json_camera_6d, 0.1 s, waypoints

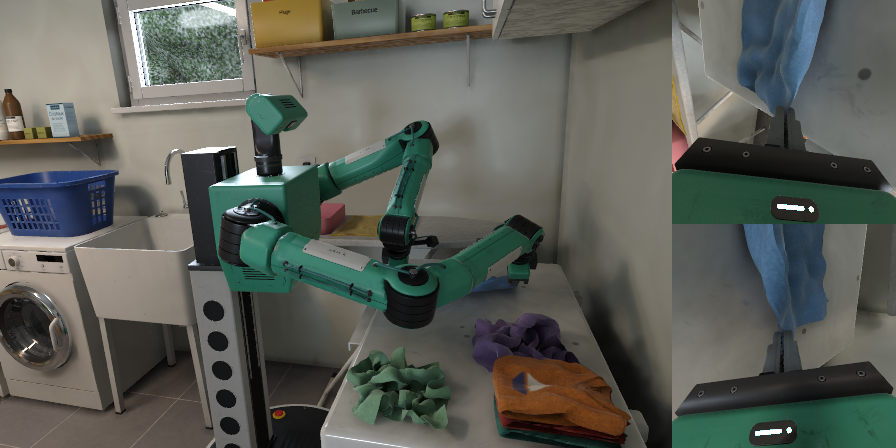R 477 150 1234, 19 61 77, 16 -79 59, 2. L 188 147 1307, 19 63 75, -16 78 -61, 2. Base. Camera 551, -6 -96 -26
{"right": {"position": [0.477, 0.150, 1.234], "rotation": [-0.968, -0.004, 0.249, 0.156, -0.790, 0.593], "gripper": 0.002}, "left": {"position": [0.188, 0.147, 1.307], "rotation": [0.970, 0.005, -0.243, -0.157, 0.777, -0.610], "gripper": 0.002}, "base": [0.000, 0.000, 0.000]}

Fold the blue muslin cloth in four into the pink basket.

{"right": {"position": [0.473, 0.182, 1.212], "rotation": [-0.968, -0.007, 0.251, 0.163, -0.776, 0.610], "gripper": 0.001}, "left": {"position": [0.184, 0.179, 1.285], "rotation": [0.970, 0.009, -0.242, -0.158, 0.782, -0.603], "gripper": 0.001}, "base": [0.000, 0.000, 0.001]}
